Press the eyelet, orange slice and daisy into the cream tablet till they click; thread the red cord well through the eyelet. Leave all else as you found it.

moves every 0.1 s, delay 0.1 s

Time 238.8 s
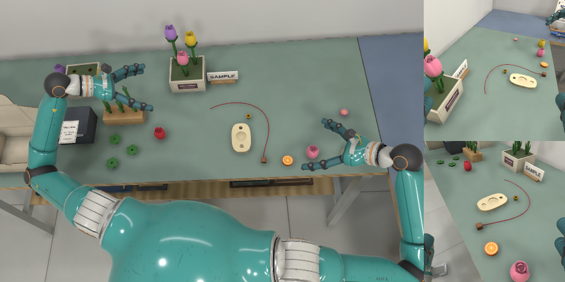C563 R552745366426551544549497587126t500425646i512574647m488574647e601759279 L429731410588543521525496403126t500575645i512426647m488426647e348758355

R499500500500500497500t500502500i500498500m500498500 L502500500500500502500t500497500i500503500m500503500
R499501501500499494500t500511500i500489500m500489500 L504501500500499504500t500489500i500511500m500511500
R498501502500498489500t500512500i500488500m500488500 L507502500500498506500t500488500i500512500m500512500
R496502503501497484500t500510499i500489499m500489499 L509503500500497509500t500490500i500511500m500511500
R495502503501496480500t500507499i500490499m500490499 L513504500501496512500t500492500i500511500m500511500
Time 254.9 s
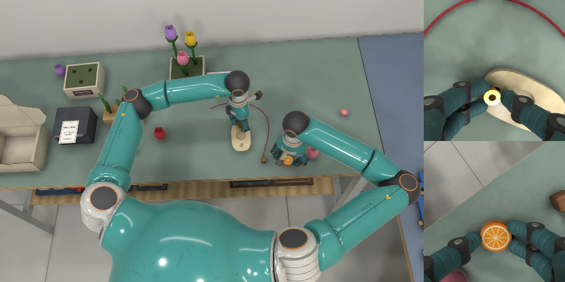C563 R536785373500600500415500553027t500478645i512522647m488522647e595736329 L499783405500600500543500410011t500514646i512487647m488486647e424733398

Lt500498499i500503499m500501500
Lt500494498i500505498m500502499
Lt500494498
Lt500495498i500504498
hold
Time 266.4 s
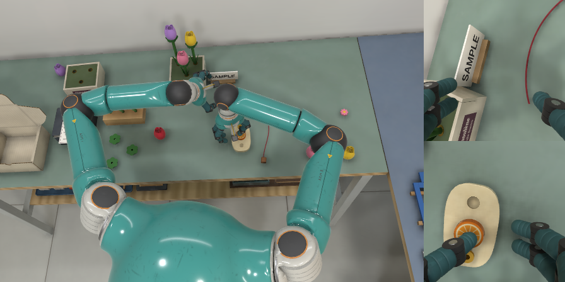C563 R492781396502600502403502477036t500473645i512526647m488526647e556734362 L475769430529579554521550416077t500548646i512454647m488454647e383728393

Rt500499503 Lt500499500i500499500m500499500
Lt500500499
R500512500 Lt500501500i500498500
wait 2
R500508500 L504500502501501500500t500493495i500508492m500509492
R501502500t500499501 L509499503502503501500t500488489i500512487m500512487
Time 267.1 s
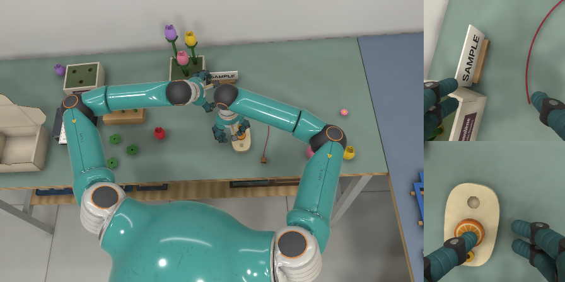C563 R492781396502600502403502477036t500473646i512526647m488526647e556734362 L475770430529579554520550416077t500548645i512454647m488454646e383728393

R504492501500499503500 L514499504503506502500t500488486i500513485m500513485
R510483503504499503500t500501500i500499500m500499500 L519499504503509503500t500489488i500511490m500511490
R521480507512500503500t500501499 L525499503504511504500t500492494i500511496m500510496
R532484512519500504500e541491479 L529501501504513505500t500495497i500510499m500510499
R543490515524500504500 L531505500502513507500t500497500i500511500m500511500
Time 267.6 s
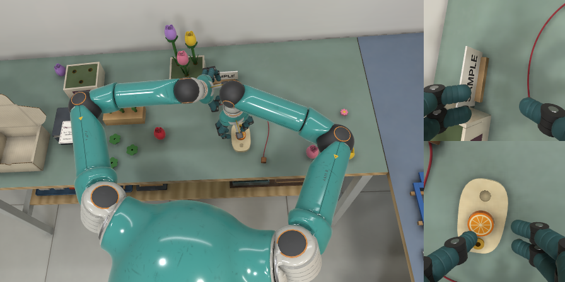C563 R497775397499600509403501477035t500473647i512525647m488526647e562732360 L483769432533577554507555417042t500531630i512472631m488472631e389728395

R550494516527500502500 L530507499500513507500t500496500i500505500m500505500
R552497515524500499500 L526508498496511508500t500493500i500505500m500505500
R552498515518500496500 L522508498493509510500t500494500
R552501514511501494500 L519509497490508511500t500496500
R553503513504501494500 L517509497487507512500t500496500
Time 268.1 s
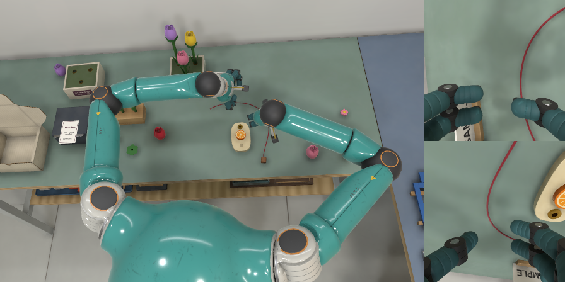C563 R523771407498587550403510478034t500474646i512525647m488525647e587731341 L498773431532584544481551416024t500523630i512482631m488482631e405727398

R553504511499501494500 L515508497486506512500t500496500
R554505510495502495500 L514508497485506512500t500499499i500502499m500502499
R555506509489501496500 L514509497486505513500t500498500i500500499m500500499
R555508508483501497500 L514508497487505512500i500499500m500499500
R555509507479501500500 L513508497488505510500i500499500m500499500
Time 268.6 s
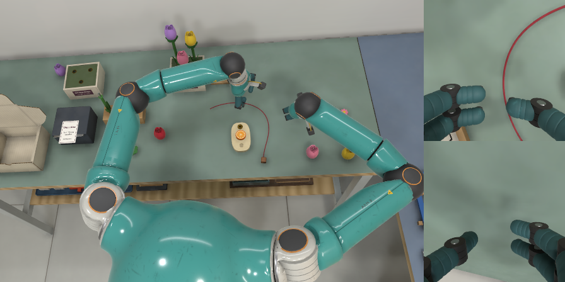C563 R552774412508589546404519479034t500474646i512525647m488525647e596728329 L506778429514598517462521410019t500520629i512484630m488484630e426725398

R554509506478500502500 L510507498490504508500
R552509505479500504500 L507504498493503506500
R547509505481500504500 L504503499496502504500
R537507504485500504500
R525505502490500503500 L500501500
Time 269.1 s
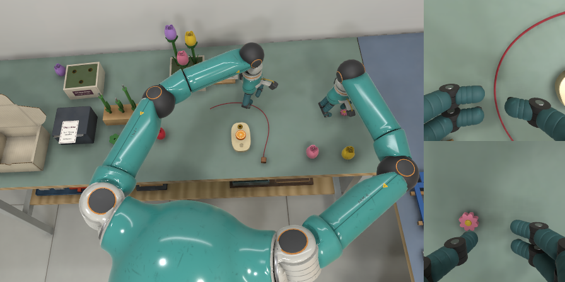C563 R583779415502600507403503475034t500474646i512525647m488525647e589727338 L511781427500600500454500411018t500518630i512483630m488483630e443724393

R513502501495500501500
hold
hold
R500501500500500499500
hold
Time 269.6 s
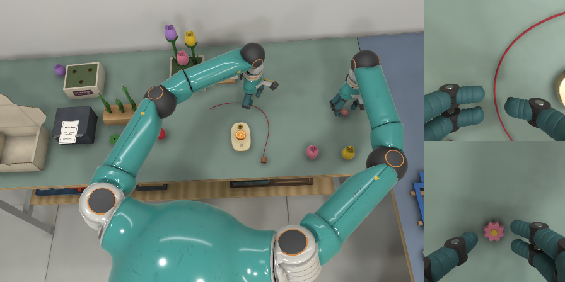C563 R587779415499600500403499474034t500474646i512525647m488525647e587727341 L511781427500600500454501411018t500518630i512483630m488483630e443724393

R500500500
L500500499
hold
hold
hold
R501503501500501500500 L500502500
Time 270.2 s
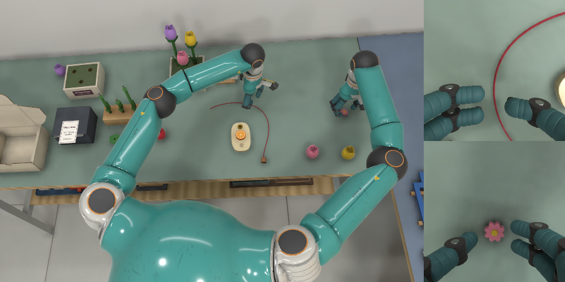C563 R587780415500600500403500474034t500474646i512525647m488525647e587727341 L511781427500600500454501411018t500518630i512483630m488483630e443725393

R501505501 L500506500
R501508502500502500500 L499512500
R501510502 L499516500
R500509501e500500500 L500517500500501500500
R500506500t500505500i500496500m500496500 L500516500
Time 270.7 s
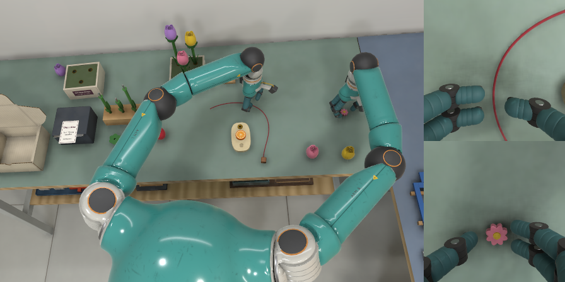C563 R588783416500600500403500477034t500474646i512525647m488525647e587728342 L510787427500600500454501411018t500518630i512483630m488483630e443727393

R500502500t500506500i500495500m500495500 L500512500
Rt500506500i500495500m500495500 L500509500
Rt500506500i500495500m500495500 L500507500
Rt500506500i500495500m500495500 L500505500
Rt500506500i500495500m500495500
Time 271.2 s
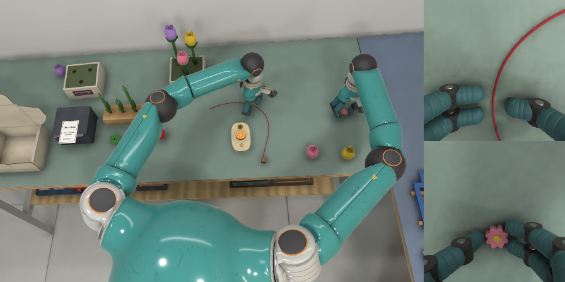C563 R588784416500600500403500477021t500481646i512519647m488519647e587728341 L510792426501600500453501412018t500518629i512483630m488483630e443730393

Rt500501500i500495500m500499500 Lm500500501
Rt500504498i500498499m500497499
Rt500506497i500497498m500496498 Li500500501
Ri500498499m500497499
Rt500505498 Lt500500501
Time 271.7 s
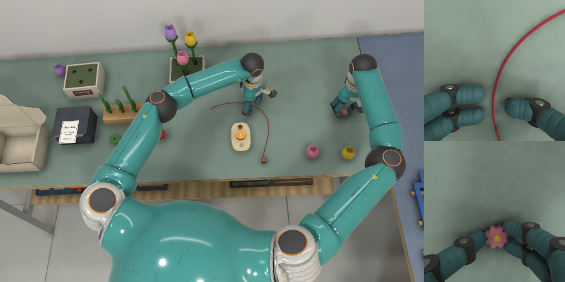C563 R588784416500600500403500476017t500483646i512517647m488518647e587728341 L510792427501600501453501412018t500518629i512483630m488483630e443730393

Ri500497499m500496499
Rt500504499
L500504500
Lt500500501
Lt500496501i500504501m500504501
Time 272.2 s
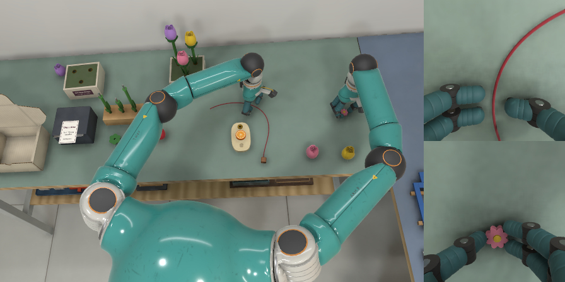C563 R588784416500600500403500476017t500483646i512517647m488518647e587728341 L510792427501600501453501412018t500518629i512483630m488483630e443730393

R499497500 Li500505500m500505500
R497494500t500505498 L500504500t500496500i500505500
R490490498 L500504500499500501500t500497500i500505500m500505500
R480487495500499500500 Lt500497500i500505500m500505500
R466488491500498500500
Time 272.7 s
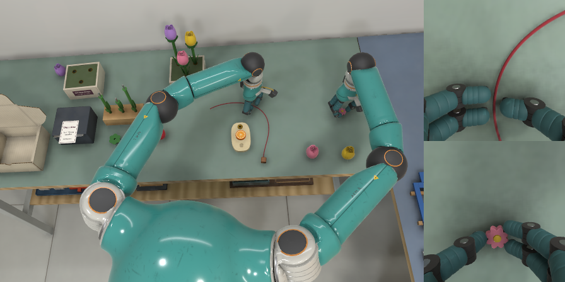C563 R585781415500600500403500476017t500484646i512518647m488518647e587727341 L511792427500600500453500412007t500513629i512489630m488489630e443730393

R455491488500498500500 Lt500497501i500504501m500504501
R450493485500498500500 Lt500497501i500504501m500504501
R449493485502498500500 Lt500497501i500504501m500504501
R448494485506497500500e503498496 Lt500496500
R449495484510497500500e504498495 Lt500496500i500503500m500503500
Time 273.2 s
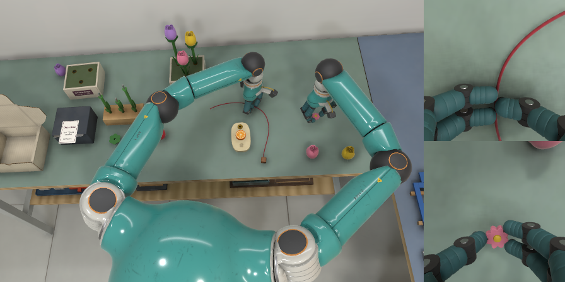C563 R557776407501600505404502472017t500484645i512518647m488518647e589726339 L511792427500600500453500412000t500508629i512496630m488496630e444730393

R450497483517497499500e507500491 Lt500496500i500504500m500504500
R450498483522497499500 Lt500496500
R451499482525497501500 L499502499
R452500482523497503500 L499501500t500496500
R452501482514497504500 L499498500t500500499i500501500m500501500
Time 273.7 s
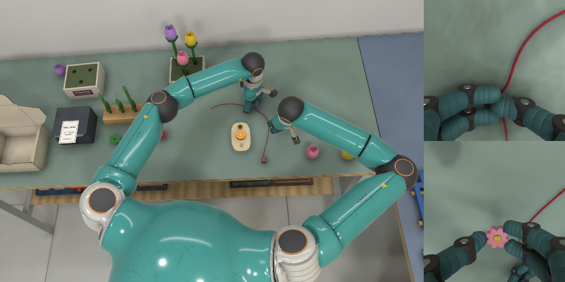C563 R532775399502592539406515470017t500484645i512518647m488518647e592727335 L511791427500600500453500412000t500505630i512497631m488498631e444730393

R453502484502497504500 L499495500t500498498i500503498m500503498
R456503487489497503500 L500490501t500497498
R459503489479497501500 L500486500
R464502491474497498500 L500484500
R469502492474497497500 L500483500
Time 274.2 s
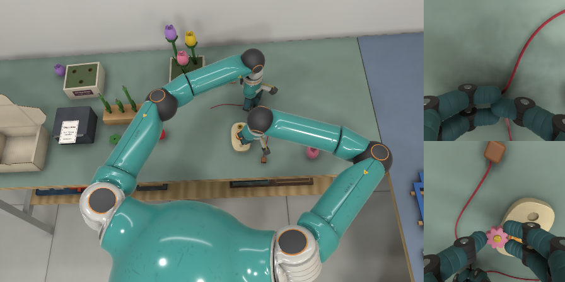C563 R507777391497598522407505463017t500484645i512518647m488518647e577731351 L510786427500600500453500412000t500505630i512498631m488498631e443727393

R478502493480498497500 L500486500
R486502495487499498500 L500490499
R493501498494500499500 L500495500
hold
L500500500
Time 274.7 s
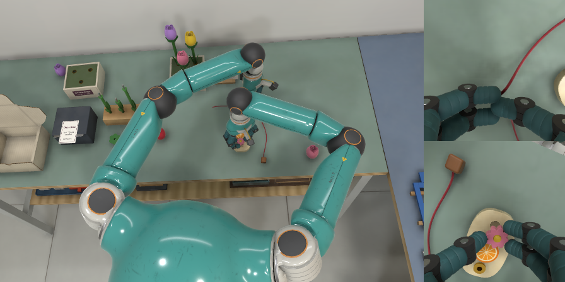C563 R500777388500600500408500461017t500484645i512518647m488518647e566731358 L510781427500600500453500412000t500505630i512498631m488498631e443725393

R500500500500500500500
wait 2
R501503500500500501500
R501506500499500502500
R502509500498500502500
R502510500498500502500
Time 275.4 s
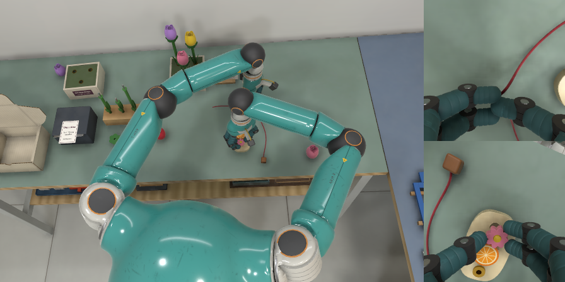C563 R500779388498600499408497461017t500484645i512518647m488518647e567733357 L510781427500600500453500412000t500505630i512498631m488498631e443724393

R501509500
R500506500
hold
Rt500504499i500496499m500495498
hold
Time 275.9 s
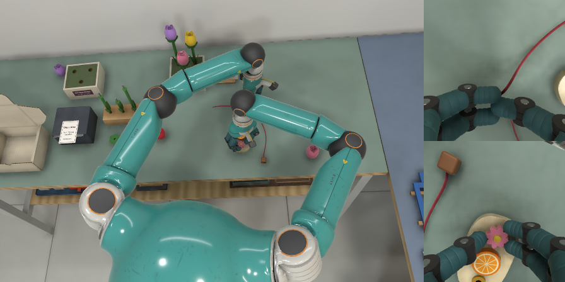C563 R500782388496600498408496461017t500484645i512518647m488518647e568734356 L510781427500600500453500412000t500505630i512498631m488498631e443725393

hold
Rt500502499i500498499m500498499
Rt500501500i500501500m500501500
Rt500499499i500502500m500502500
Rt500498499i500503500m500503500
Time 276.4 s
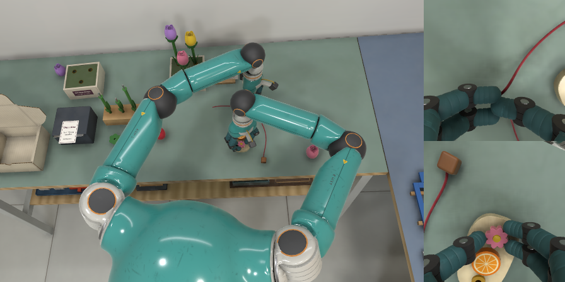C563 R500782388496600498408496461019t500482646i512518646m488519647e568734356 L510781427500600500453500412000t500505630i512498631m488498631e443725393

Rt500496500i500504500m500504500
Ri500504500m500504500
Rt500496500i500502500m500501500
hold
hold
hold
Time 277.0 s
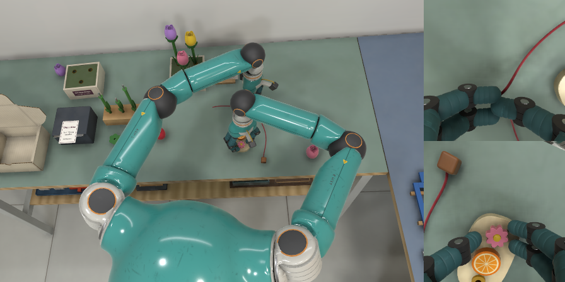C563 R500782388496600498408496461028t500477645i512522647m488522647e568734356 L510781427500600500453500412000t500505630i512498631m488498631e443725393

hold
R500496500501500498500
R499492500503500497500
R494492498502500497500
R489494495
R486497494500500500500
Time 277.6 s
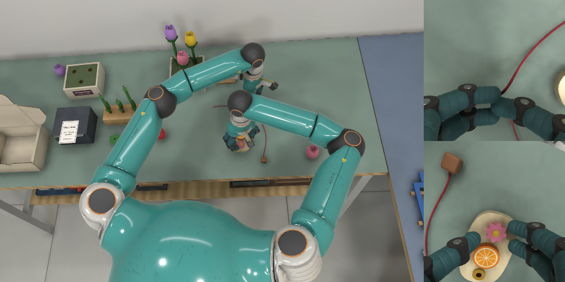C563 R499779388500600500408500461028t500477645i512522647m488522647e565732358 L510781427500600500453500412000t500505630i512498631m488498631e443725393

R486500495e491497505
R490502496
R496503498
R499506499
R500509500
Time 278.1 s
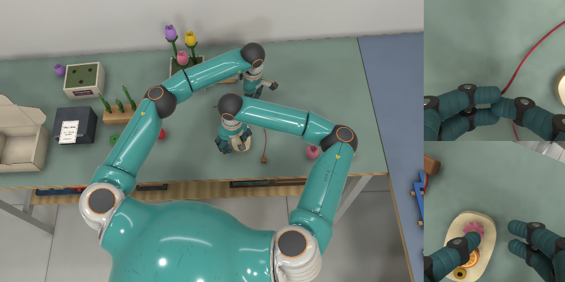C563 R494780386500600500408500461028t500477645i512522647m488522647e562732360 L510781427500600500453500412000t500505630i512498631m488498631e443724393

R500509500
R499511500
R499511500
Rt500499502
hold
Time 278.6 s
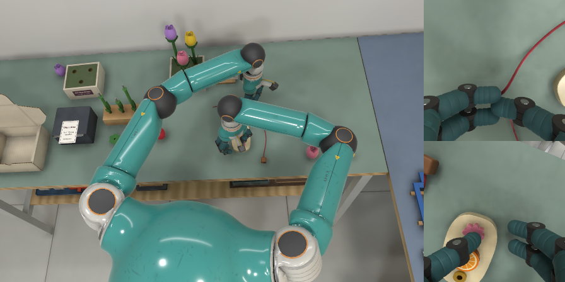C563 R494781386501600501408501462028t500477644i512522647m488522647e562733360 L510781426500600500453500412000t500505630i512498631m488498631e443725393

hold
R499511500t500499503
R499512500
Rt500498503
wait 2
R499509499 L500497501500497499500
R500504500t500497502 L501491501500493499500
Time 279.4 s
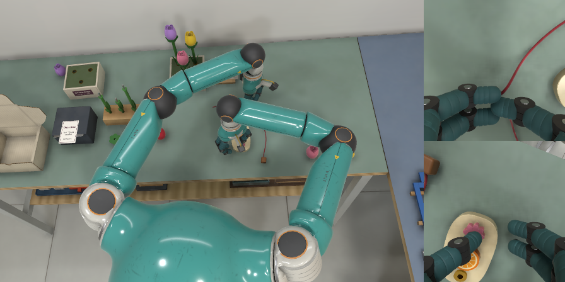C563 R494781386502600502408502462027t500478645i512522647m488522647e562732360 L510781426500600500454500411000t500505630i512498631m488498631e443725393

R500496500498500502500 L501484501499488499500
R502488502499503502500t500494501i500503500m500503500 L501479499499484499500
R504485506500508501500t500487499i500512500m500512500 L501472498499479499500
R507489509500513501500t500481498i500520500m500520500 L502468498498474499500
R510498512500519501500t500482499i500520500m500520500 L502466498497469499500
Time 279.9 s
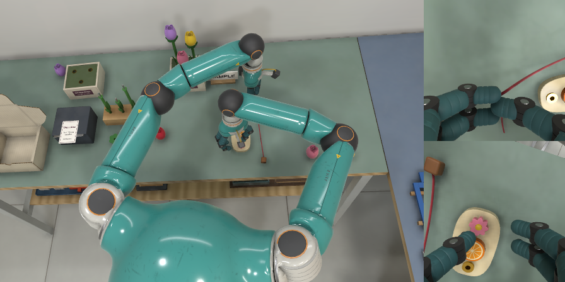C563 R495776387500600500405500469043t500468647i512528647m488528647e562730360 L511770426502600499482500402000t500505630i512498631m488498631e443720393

R511505513500521500500t500489499i500513500 L503465498497464499500
R509507511500517500500 L503467497497462499500
R506506508500512500500 L503471497496460499500
R503503504500507500500 L503476497495459499500
R500501501 L504481496495459499500
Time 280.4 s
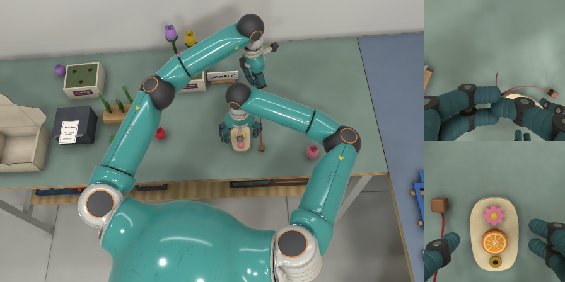C563 R499778393500600500400500499073t500454645i512544647m488545647e564731359 L513752425506600496549493413000t500505630i512498631m488498631e445711392

L504486496494458499500
L504489496494457499500
L504491496493457500500
L504491496492457500500
L505492496492457500500
